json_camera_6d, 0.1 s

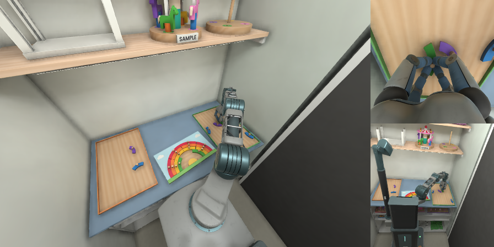R 303 -37 1069, 0 68 73, -96 -20 18, 9, tips 0 -13 159, 14 0 158, 0 15 158, -15 0 158. Base. Camera 788, 0 -69 -73
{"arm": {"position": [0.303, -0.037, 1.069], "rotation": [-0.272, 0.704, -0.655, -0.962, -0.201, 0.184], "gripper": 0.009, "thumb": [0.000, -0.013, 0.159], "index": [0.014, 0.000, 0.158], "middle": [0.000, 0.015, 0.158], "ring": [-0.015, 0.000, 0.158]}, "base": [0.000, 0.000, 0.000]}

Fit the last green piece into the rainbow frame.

{"arm": {"position": [0.303, -0.038, 1.068], "rotation": [-0.273, 0.704, -0.656, -0.962, -0.201, 0.184], "gripper": 0.000, "thumb": [0.000, -0.008, 0.156], "index": [0.007, 0.000, 0.154], "middle": [0.000, 0.007, 0.154], "ring": [-0.008, 0.000, 0.154]}, "base": [0.000, 0.000, 0.000]}
